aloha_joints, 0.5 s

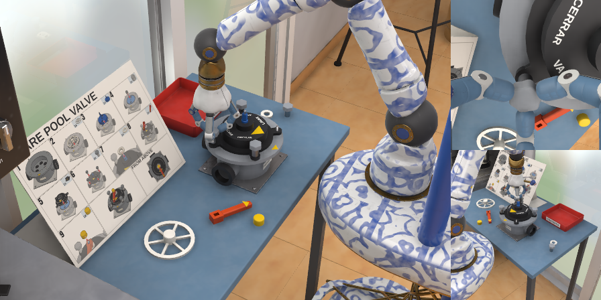R joints 2 26 23 102 -13 55 -146, 494 123 127, 0 -1 -100, -99 14 0, 23, tips 0 -20 131, 18 9 132, -16 9 132. Torso joints 489. Base. Camera -188 1262 1195, 38 -66 -64, -87 -49 0
[0.035, 0.447, 0.402, 1.788, -0.223, 0.956, -2.540, 0.16, 0.000, -0.020, 0.131, 0.018, 0.009, 0.132, -0.016, 0.009, 0.132, 0.489, 0.000, 0.000, 0.000]

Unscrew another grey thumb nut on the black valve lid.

[0.048, 0.450, 0.414, 1.786, -0.225, 0.957, -2.644, 0.06, 0.000, -0.018, 0.130, 0.015, 0.007, 0.131, -0.013, 0.008, 0.131, 0.489, 0.000, 0.000, 0.000]
